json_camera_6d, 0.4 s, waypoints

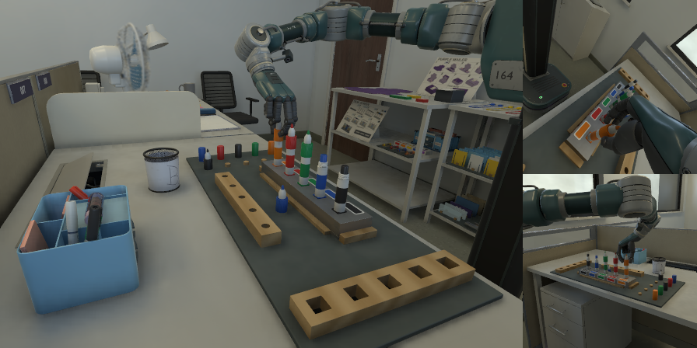R 44 -108 754, -3 93 36, 58 31 -75, 22, tips 12 30 126, 23 65 124, 3 67 124, -10 40 66, -21 39 59. Base. Camera 304, 3 -93 -36
{"arm": {"position": [0.044, -0.108, 0.754], "rotation": [0.816, -0.188, 0.547, 0.578, 0.312, -0.754], "gripper": 0.022, "thumb": [0.012, 0.030, 0.126], "index": [0.023, 0.065, 0.124], "middle": [0.003, 0.067, 0.124], "ring": [-0.010, 0.040, 0.066], "little": [-0.021, 0.039, 0.059]}, "base": [0.000, 0.000, 0.000]}

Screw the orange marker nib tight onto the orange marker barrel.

{"arm": {"position": [0.044, -0.108, 0.752], "rotation": [0.056, -0.357, 0.932, 0.998, 0.047, -0.042], "gripper": 0.037, "thumb": [0.014, 0.021, 0.124], "index": [0.024, 0.072, 0.125], "middle": [0.006, 0.073, 0.125], "ring": [-0.010, 0.040, 0.065], "little": [-0.021, 0.039, 0.059]}, "base": [0.000, 0.000, 0.000]}
